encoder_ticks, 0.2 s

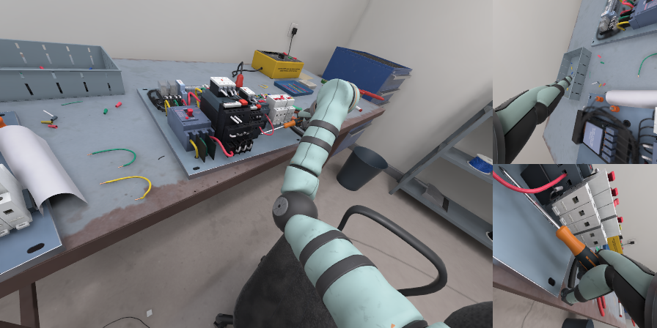R joints 91 26 49 79 12 -113 -8, 716 -511 31, -4 -37 -93, 99 -11 1, 0, tips 13 24 104, 15 36 56, 5 35 55. L joints 139 65 -66 81 123 -126 74, 675 208 233, -4 27 -96, -99 15 9, 25, tips 47 -87 63, 22 -121 81, 3 -129 86. Torso joints 11. Base. Head -28 15. Camera 347 -44 315, 60 -45 -65, -41 -88 24
3087,2345,2607,2943,2190,762,1963,0,13,24,104,15,36,56,5,35,55,3626,2784,1301,2969,3443,615,2886,25,47,-87,63,22,-121,81,3,-129,86,11,0,0,2048,1729,2219

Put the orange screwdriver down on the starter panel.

3090,2344,2610,2941,2187,754,1968,3,12,23,105,15,41,52,6,38,49,3626,2785,1301,2969,3443,615,2886,25,47,-87,63,22,-120,81,3,-129,86,11,0,0,2048,1729,2220
